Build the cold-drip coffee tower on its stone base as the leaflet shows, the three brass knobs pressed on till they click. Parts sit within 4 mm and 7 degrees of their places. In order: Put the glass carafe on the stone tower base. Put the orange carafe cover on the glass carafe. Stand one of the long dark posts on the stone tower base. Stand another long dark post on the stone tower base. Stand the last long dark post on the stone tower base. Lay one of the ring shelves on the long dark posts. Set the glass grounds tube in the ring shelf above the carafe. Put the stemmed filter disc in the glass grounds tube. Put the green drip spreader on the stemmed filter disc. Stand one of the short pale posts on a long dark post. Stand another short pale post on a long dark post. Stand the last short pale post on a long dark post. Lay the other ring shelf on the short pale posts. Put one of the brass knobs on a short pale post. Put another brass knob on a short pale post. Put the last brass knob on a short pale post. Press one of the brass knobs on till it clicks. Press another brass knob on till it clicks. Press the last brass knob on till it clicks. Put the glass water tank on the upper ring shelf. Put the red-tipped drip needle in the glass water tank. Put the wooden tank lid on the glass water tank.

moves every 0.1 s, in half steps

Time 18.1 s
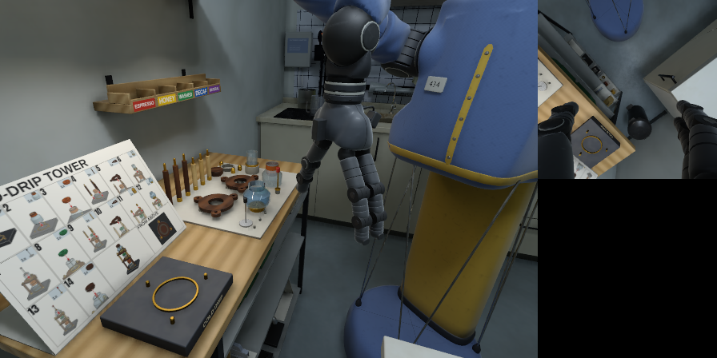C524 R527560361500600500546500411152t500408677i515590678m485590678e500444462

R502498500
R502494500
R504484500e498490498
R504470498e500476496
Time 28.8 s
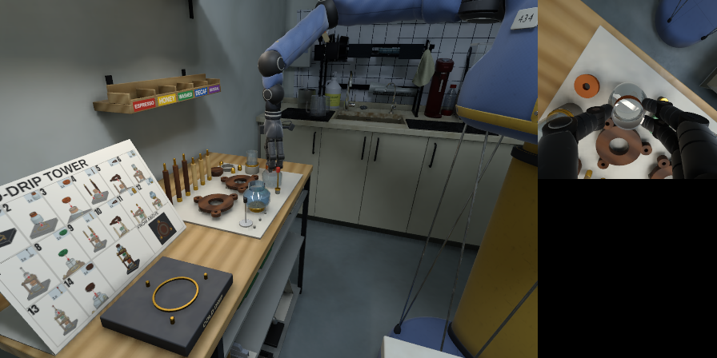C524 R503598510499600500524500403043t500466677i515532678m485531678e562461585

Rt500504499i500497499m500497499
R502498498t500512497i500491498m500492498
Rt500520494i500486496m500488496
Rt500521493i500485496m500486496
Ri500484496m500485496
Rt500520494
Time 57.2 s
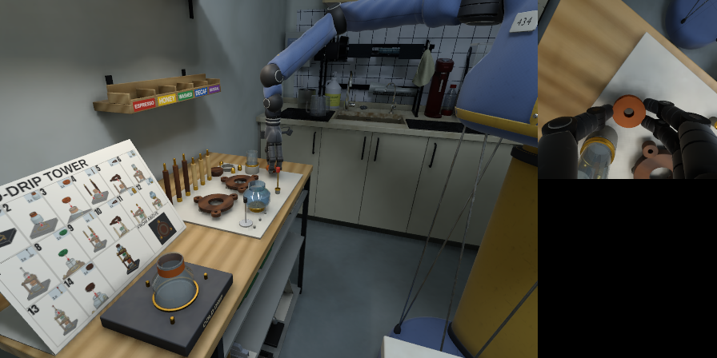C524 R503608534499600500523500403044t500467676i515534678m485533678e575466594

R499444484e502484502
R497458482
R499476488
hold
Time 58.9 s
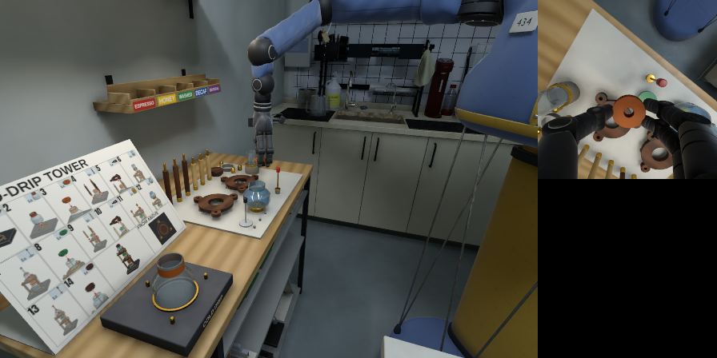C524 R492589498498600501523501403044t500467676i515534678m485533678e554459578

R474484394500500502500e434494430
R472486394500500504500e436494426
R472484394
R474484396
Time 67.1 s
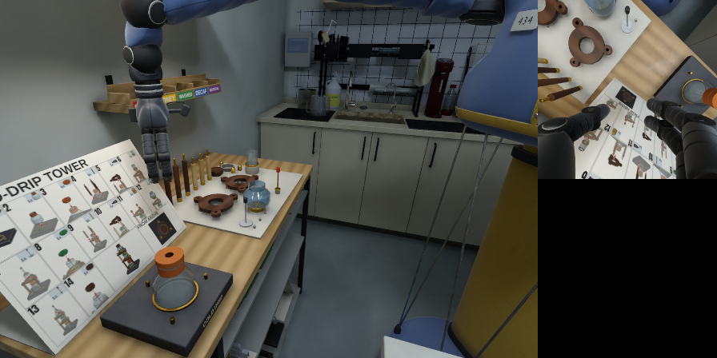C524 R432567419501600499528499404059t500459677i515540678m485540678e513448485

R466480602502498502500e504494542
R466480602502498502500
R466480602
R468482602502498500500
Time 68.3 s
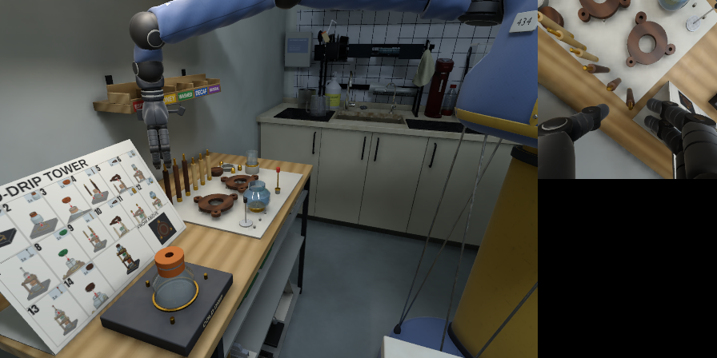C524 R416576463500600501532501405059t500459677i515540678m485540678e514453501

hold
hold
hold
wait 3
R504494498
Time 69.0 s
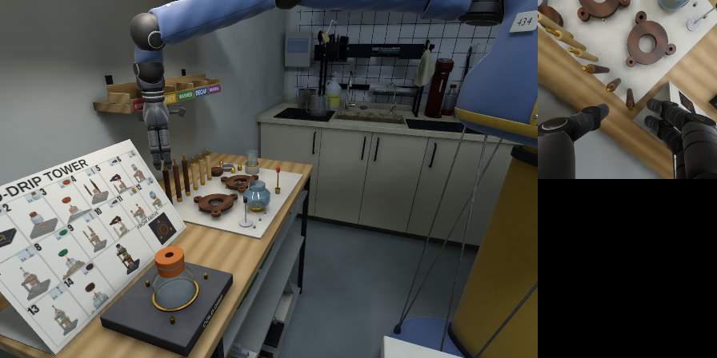C524 R417576463500600501532501405059t500459677i515540678m485540678e514453502

hold
R504496498
hold
hold
R504500498t500504500i500496500m500496500
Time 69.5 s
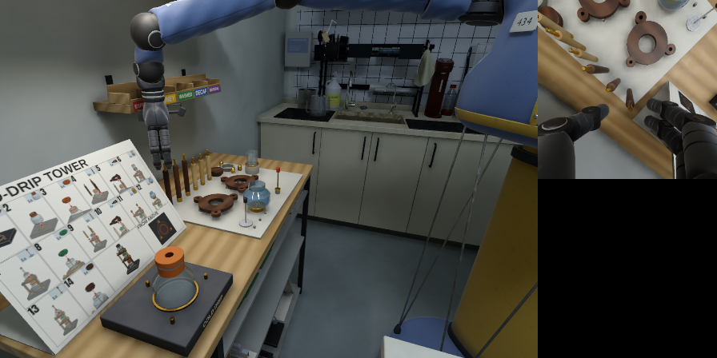C524 R417576463500600501532501405059t500459677i515540678m485540678e514453502

R504504498t500505500i500495500m500495500
R504506498t500505500i500495500
R504504498t500505500i500495500m500495500
R506504498t500505500i500495500m500495500
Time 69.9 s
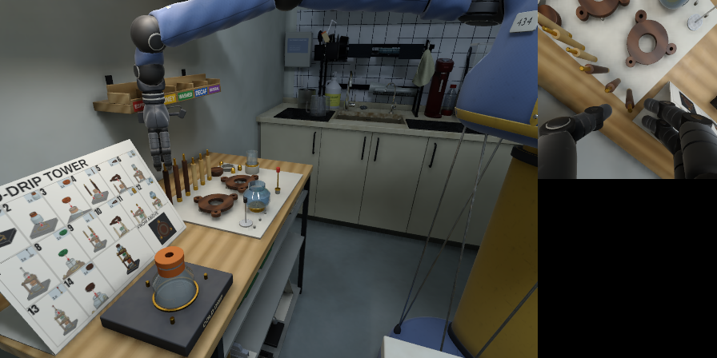C524 R417577462500600501532501405048t500464677i515535678m485535678e514454501

R506506500t500505500i500495500
R504508500t500505500i500495500m500496500
R504512498498500500500t500505500i500495500m500496500
R506522498t500505500i500495500m500496500
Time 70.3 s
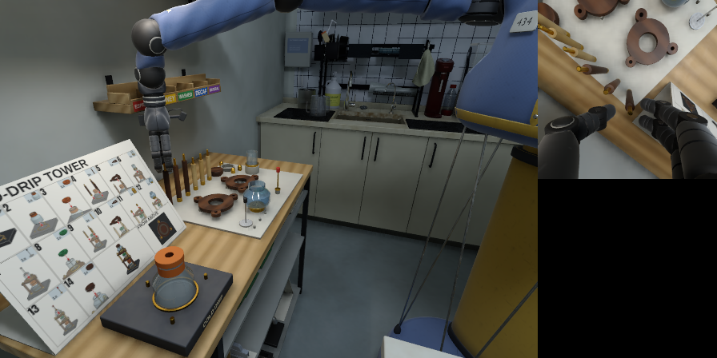C524 R417580462500600501532501405037t500470677i515529678m485529678e514456502

R506530500t500505500i500495500m500496500
R504532498t500505500i500495500m500496500
R502524498t500505500i500495500m500496500
R504514498t500505500i500495500m500496500
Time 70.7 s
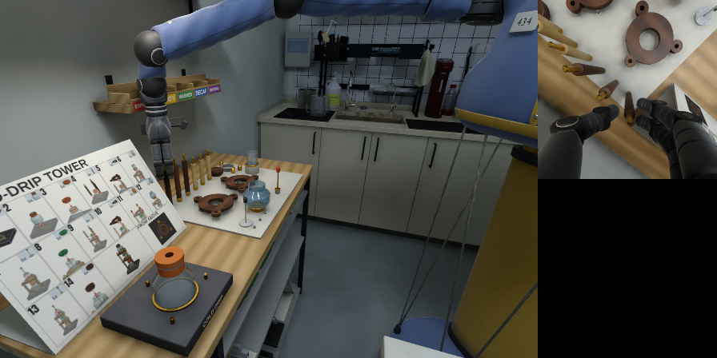C524 R417587462500600500532500405025t500476677i515524678m485525678e514460501

Rt500505500i500495500m500496500
Rt500505500i500495500m500496500
Rt500505500i500495500m500496500
Rt500505500i500495500m500496500
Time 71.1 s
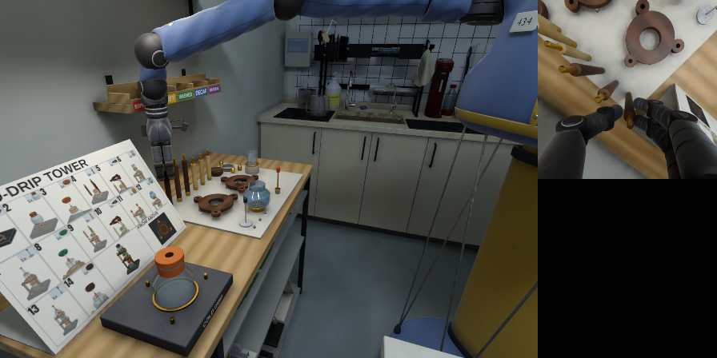C524 R417587463500600500532500405014t500482677i515518678m485520678e514461501

Rt500505500i500495500m500496500
Rt500505500i500495500m500496500
Rt500500499i500495500m500496500
Rt500502499i500498499m500499500
Rt500505498i500497498m500497499
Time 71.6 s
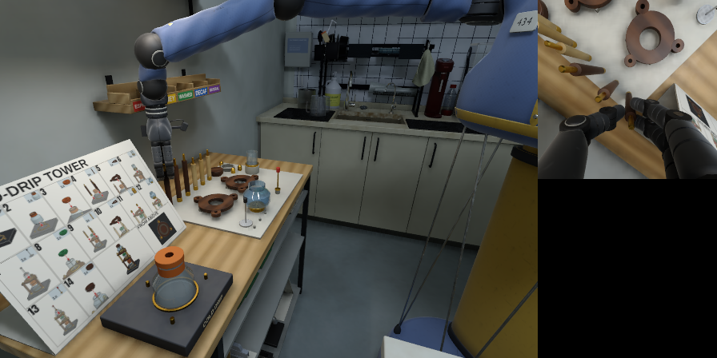C524 R417587462500600500532500405007t500485677i515513679m485517678e514461501

Rt500507497
Ri500496498m500496498
Rt500506498
R504484500
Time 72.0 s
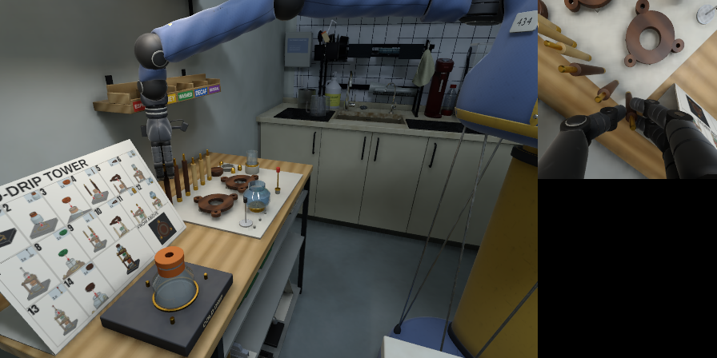C524 R417587462500600500532500405005t500487676i515513678m485517678e514461501

R504470500i500497499
R504452498
R506442494
R509438488
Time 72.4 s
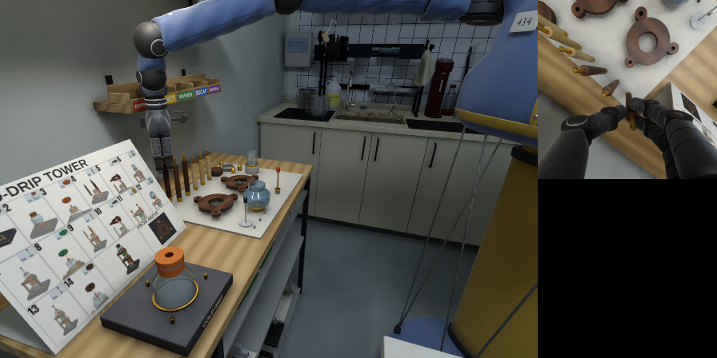C524 R417579462500600500532500405005t500488676i515513678m485517678e514456503

R511446487
R511464489
hold
hold
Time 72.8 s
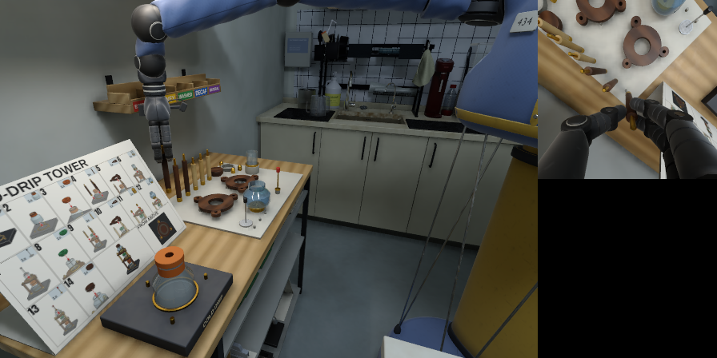C524 R419572460500600500532500405005t500488676i515513678m485517678e515451504

hold
R511470489e497488482
R520446473
R537440446
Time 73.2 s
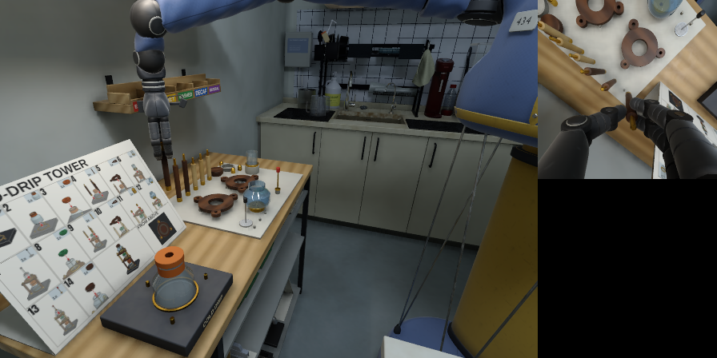C524 R419569459500600500532500405005t500488676i515513678m485517678e515447504

R552456425
R555466411
R553472407e496488468
R552476403e494492460
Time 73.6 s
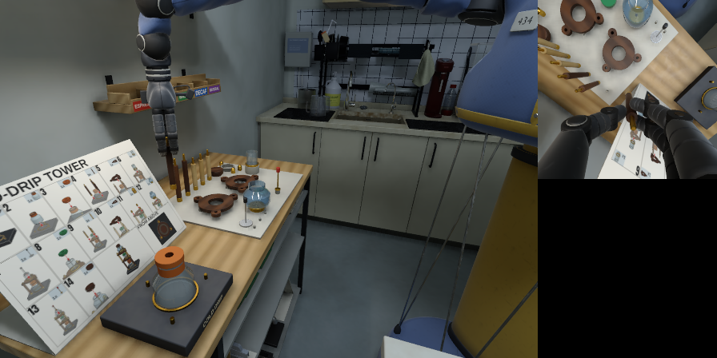C524 R430560441499600500532501405005t500488676i515513678m485517678e516442503

R552474403498500498500e494492458
R550474403e495494454
R546474400
R542478398
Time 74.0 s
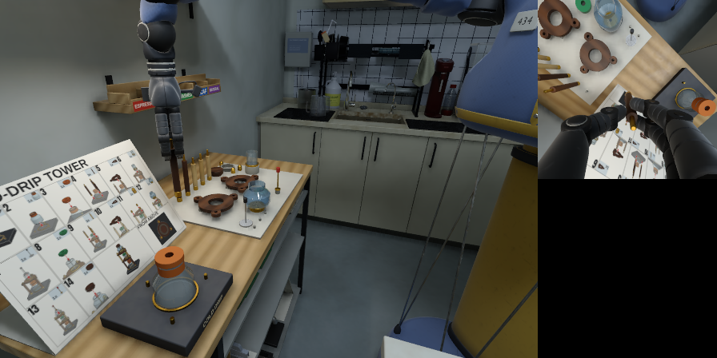C524 R440555421500600500532500405005t500488676i515513678m485517678e515439495

R540482398e494498430
R538482396e499480420
R536482396498500500500e501478418
R532482396e501494418
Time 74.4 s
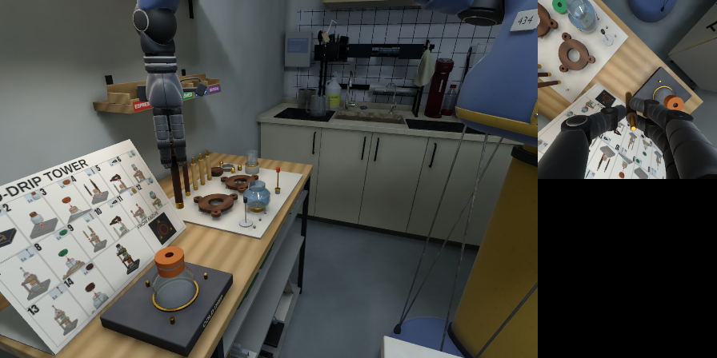C524 R446552402500600500532500405005t500488676i515513678m485517678e514435480

R530486396m500494498e501508416
R526488393498500500500e503510410
R522490393
R520492391
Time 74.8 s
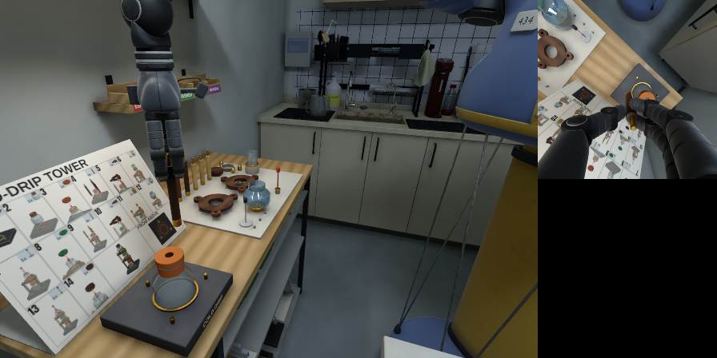C524 R452550377501600499532499405005t500488676i515513678m485517678e515435462

R518494391
R516506393498500500500
R512522399
R509552418
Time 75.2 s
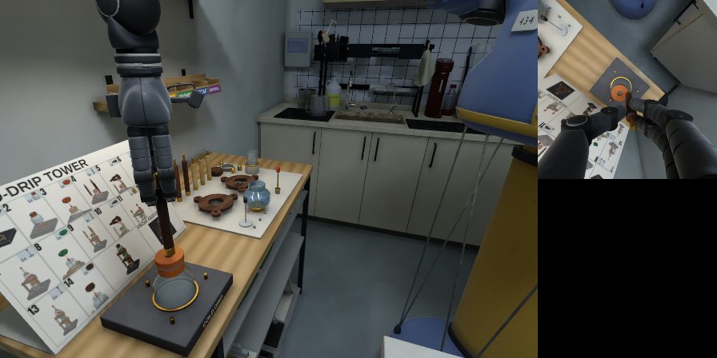C524 R454552355501600498532498405005t500488676i515513678m485517678e518440441

R507574440e517560421
R504574470
R503560488
R502546500
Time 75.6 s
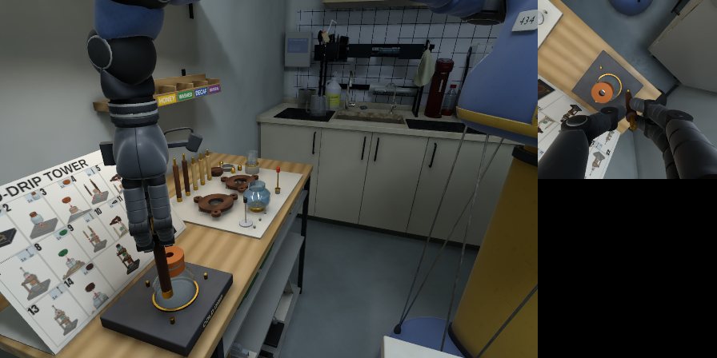C524 R454565346501600498532498405005t500488676i515513678m485517678e520450431

R504538500
R504530500
R504528498
R502516498
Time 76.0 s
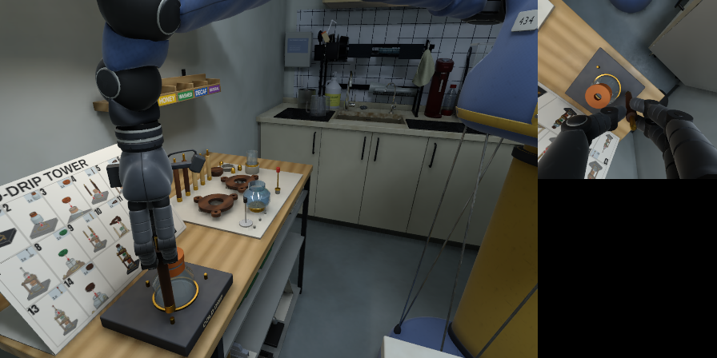C524 R454574346501600498532497405005t500488676i515513678m485517678e520456430

hold
hold
hold
R504496500
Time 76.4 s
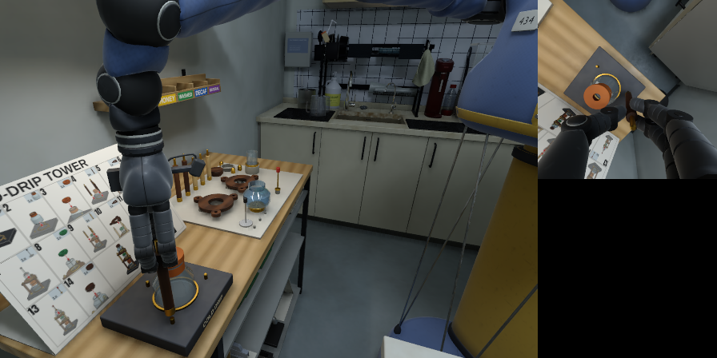C524 R454575346501600498532497405005t500488676i515513678m485517678e520456430

hold
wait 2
Ri500498500
hold
R504498500
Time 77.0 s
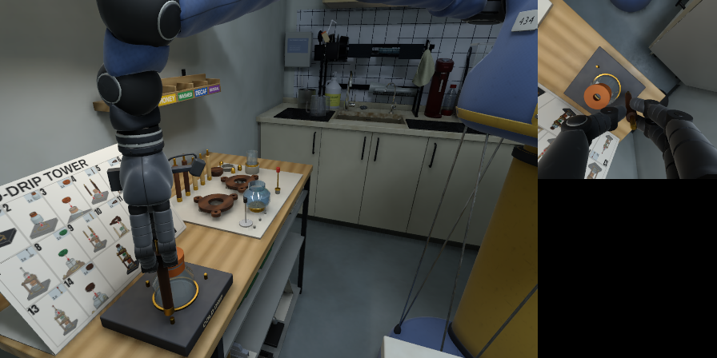C524 R454575346501600498532497405005t500488676i515513678m485517678e520456430

hold
hold
hold
R506502498
R508506498
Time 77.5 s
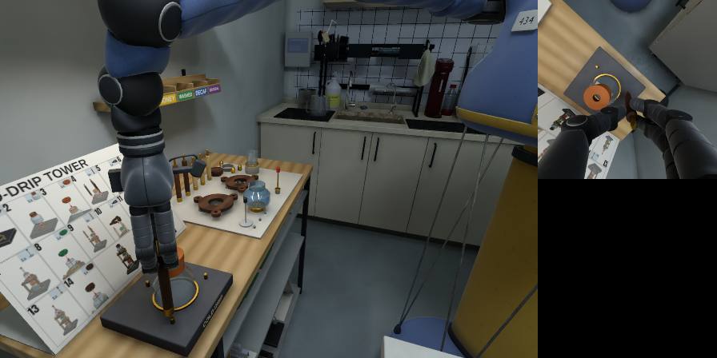C524 R455576346501600498532498405005t500488676i515513678m485517678e520456431

R508510498
R506512498
R504514498
R504514500
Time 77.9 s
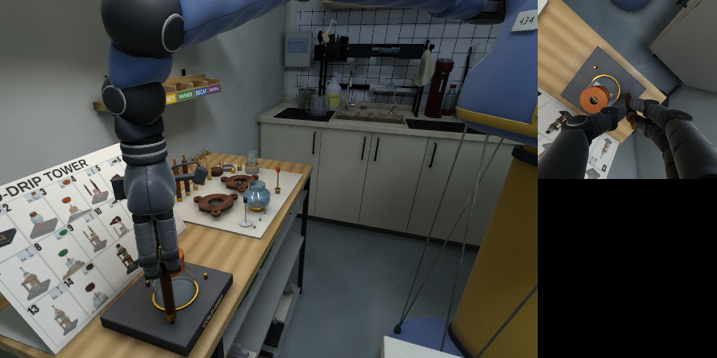C524 R455579346501600498532497405005t500488676i515513678m485517678e520458430

R504516500
R504516500
R504510498
hold
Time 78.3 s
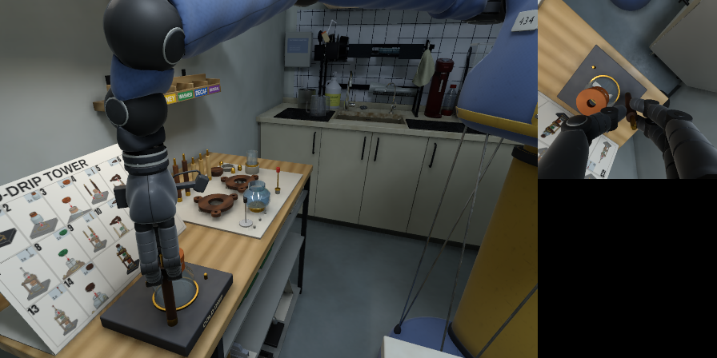C524 R455582346501600498532497405005t500488676i515513678m485517678e520461430

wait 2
Rt500502499i500499500m500497499
Rt500499500i500499500m500499500
Rt500498500i500502500m500502500
Rt500497500i500503500m500503500
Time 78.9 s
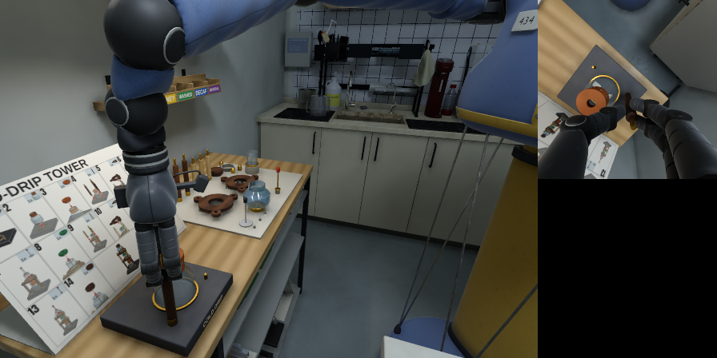C524 R455582346501600498532497405007t500486676i515513678m485518678e520461430

Rt500497500i500505500m500504500
Rt500491500i500510500m500509500
Rt500486500i500514500m500512500
Ri500511500m500508500
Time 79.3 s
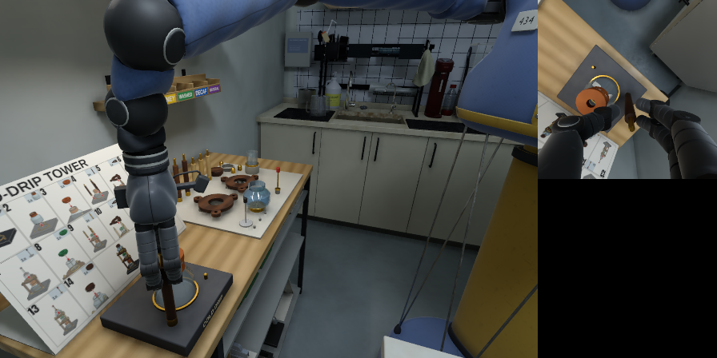C524 R455582346501600498532497405029t500475676i515524678m485528678e520461430

Rm500503500
hold
R502492500m500499500
R502484500
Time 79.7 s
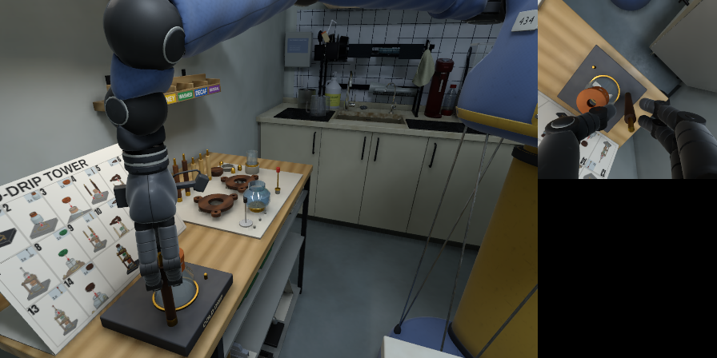C524 R455581346501600498532498405036t500471676i515528678m485529678e520461430

R504460500
R504428500
R497416516e499448510
R489434549e492454534
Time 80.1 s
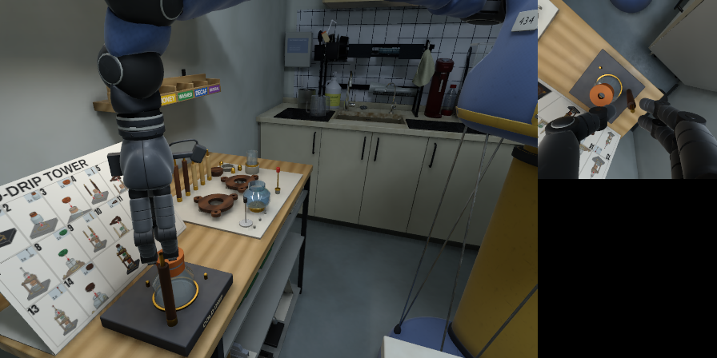C524 R455570347500600497532497405036t500471676i515528678m485529678e519452433

R481462579e485472557
R474484601e480492575
R474496609502500500500e481496579
R474498611
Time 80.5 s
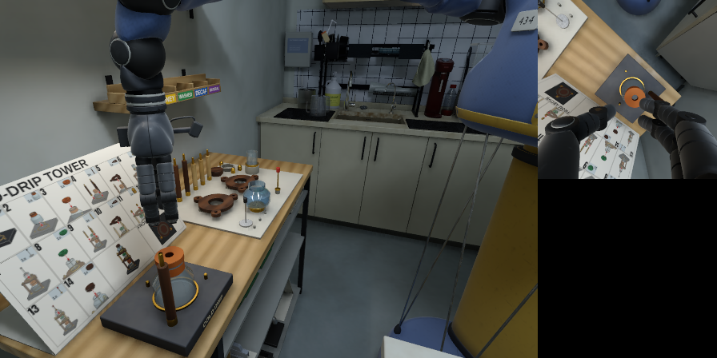C524 R449565370500600498532498405036t500470676i515528678m485529678e515446451

R474498607
R474498607
R474498607
R474498609e496496568
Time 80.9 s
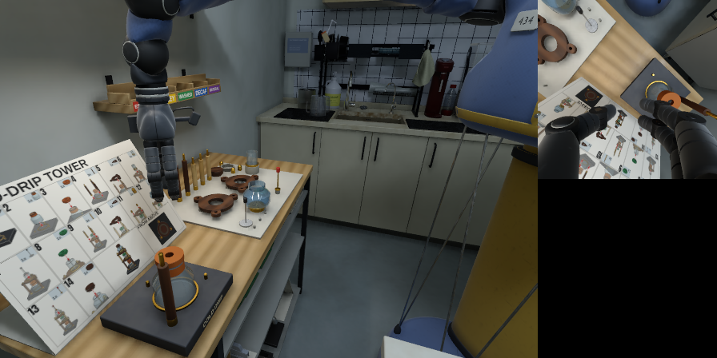C524 R443565393500600498532498405036t500470676i515528678m485529678e513445470

R474500609
R474498609502500500500
R474498609
R474496609e503498556
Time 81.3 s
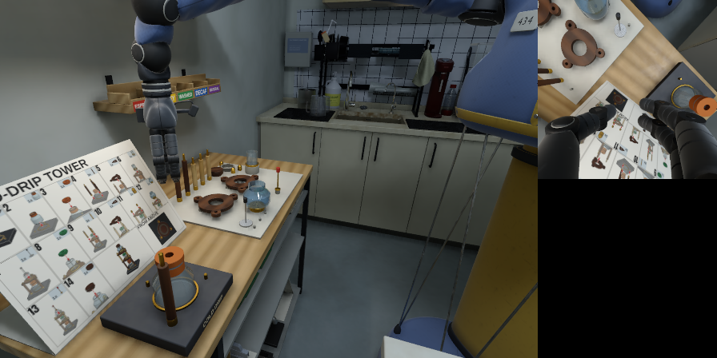C524 R437566416500600499532499405036t500470676i515528678m485529678e513443486

R474498609
R472496609502500500500
R472500609
R472498607
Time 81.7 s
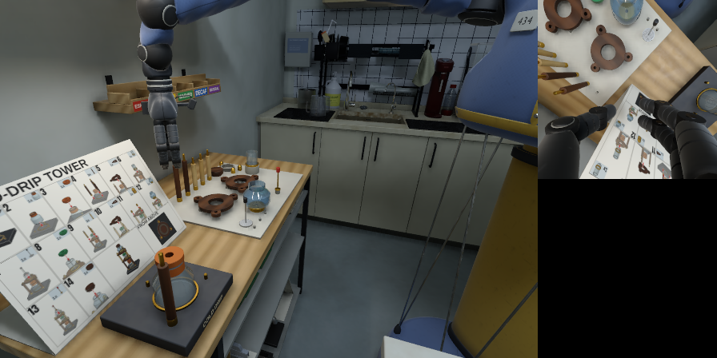C524 R432566436500600499532499405036t500470676i515528678m485529678e515442499

R474498609e506506540
R474498609e506504536
R474498607
R474498607502502502500
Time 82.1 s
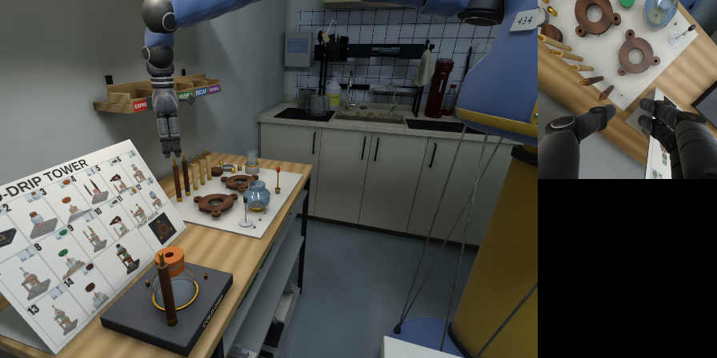C524 R425566462500600499532499405036t500470676i515528678m485529678e517442510

R479512591
R486532563502500500500e496550508
R492544532e492558496
R499542510
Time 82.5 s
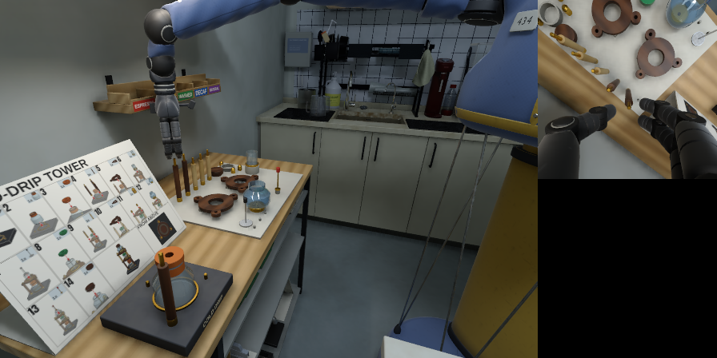C524 R422574475501600500532500405036t500470676i515528678m485529678e517449515

R502524500
hold
R504496498
hold
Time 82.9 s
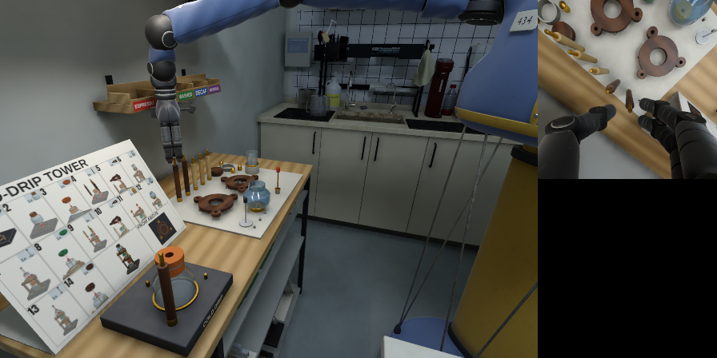C524 R422576475500600500532500405036t500470676i515528678m485529678e517451515

hold
hold
hold
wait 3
R502506496t500505500i500495500m500495500
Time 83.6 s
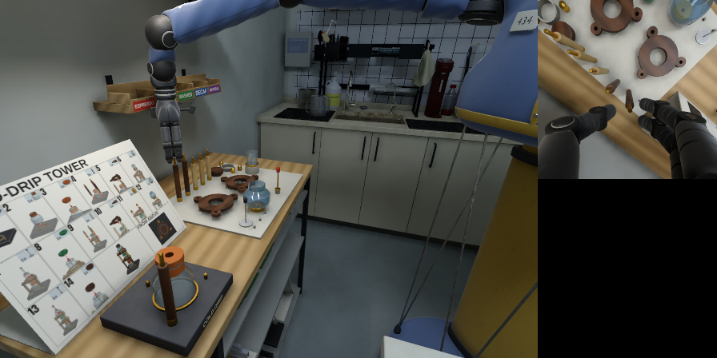C524 R422576474500600500532500405036t500471676i515528678m485528678e517451515

R502520496502500502500
R502532496i500495500
R504538498t500505500i500495500m500495500
R504536498i500495500m500495500
